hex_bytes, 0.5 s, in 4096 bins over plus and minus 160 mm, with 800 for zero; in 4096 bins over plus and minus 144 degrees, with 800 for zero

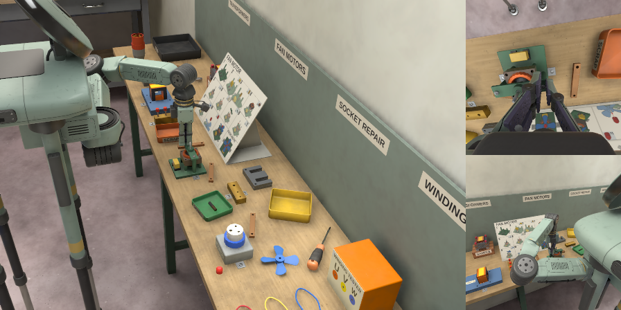R -137 946 1418, 0 100 0, -20 0 98, 7. Base. Camera 1037, 2 58 82, 100 -3 0

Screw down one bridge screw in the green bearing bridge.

7D98448017FD7FEB6EFEE800800800
